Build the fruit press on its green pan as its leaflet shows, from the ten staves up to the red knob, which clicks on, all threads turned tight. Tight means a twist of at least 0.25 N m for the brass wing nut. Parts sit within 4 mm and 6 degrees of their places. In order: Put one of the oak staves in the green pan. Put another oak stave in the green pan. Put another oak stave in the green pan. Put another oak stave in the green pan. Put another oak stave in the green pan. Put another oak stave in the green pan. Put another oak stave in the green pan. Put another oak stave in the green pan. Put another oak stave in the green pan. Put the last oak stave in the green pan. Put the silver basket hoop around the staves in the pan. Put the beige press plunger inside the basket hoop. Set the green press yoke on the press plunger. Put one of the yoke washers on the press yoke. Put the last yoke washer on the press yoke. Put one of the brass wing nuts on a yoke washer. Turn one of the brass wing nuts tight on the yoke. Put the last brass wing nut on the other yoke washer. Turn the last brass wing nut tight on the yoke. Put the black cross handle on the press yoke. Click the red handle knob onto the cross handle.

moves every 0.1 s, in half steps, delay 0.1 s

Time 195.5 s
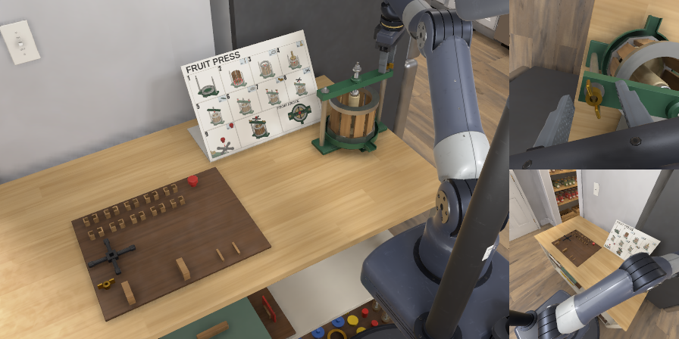C543 R592708575500600499447499415051e596634491

R507486478
R514476460
R510482452
R498494453
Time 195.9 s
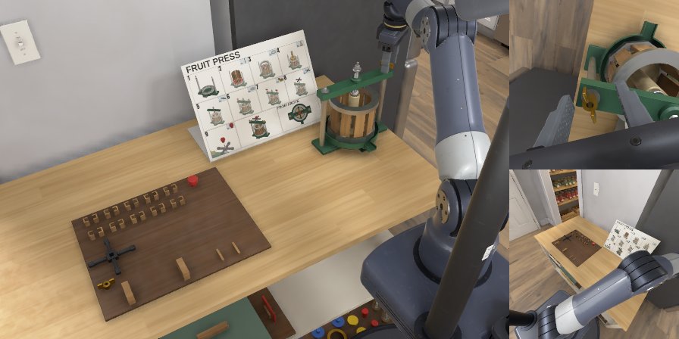C543 R593705571500600500447500416051e597628487

R480498464
R465498473500500500500
R455500493
R453498514
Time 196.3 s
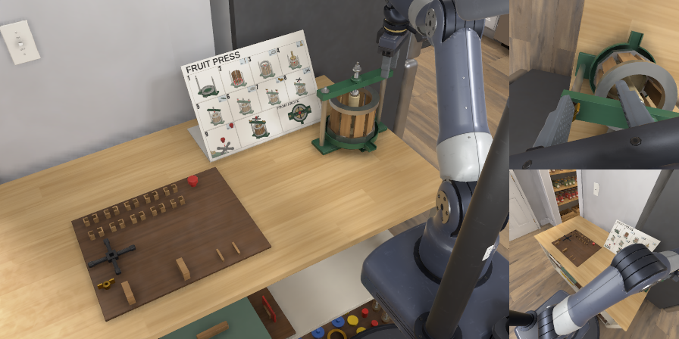C543 R590704563500600500446500416051e596621481

R463500532
R476500540
R499498540
R521498534
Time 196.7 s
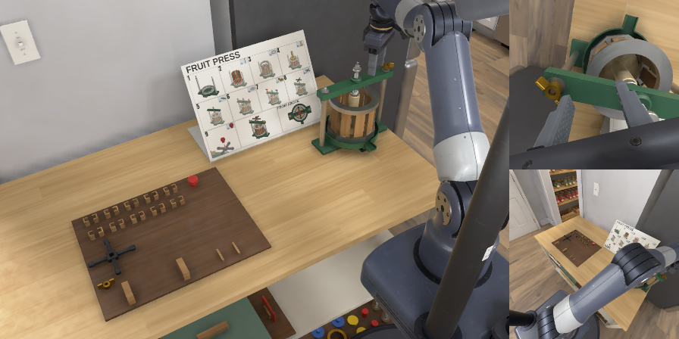C543 R582705568500600500446500416051e592627486

R538498520
R549500503
R548500481
R543500465
